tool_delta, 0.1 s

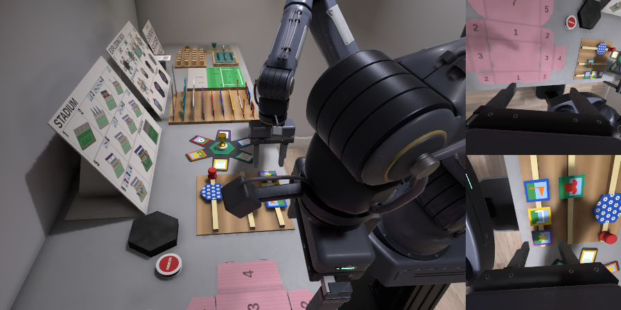R 103 504 702, 0 100 1, -100 0 -9, 58. L 91 314 247, -1 97 26, -6 -26 96, 110. Base. Camera 567, 1 57 82, 100 -1 0

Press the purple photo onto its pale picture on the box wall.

R501499503500500500500 L500500500 B500500500
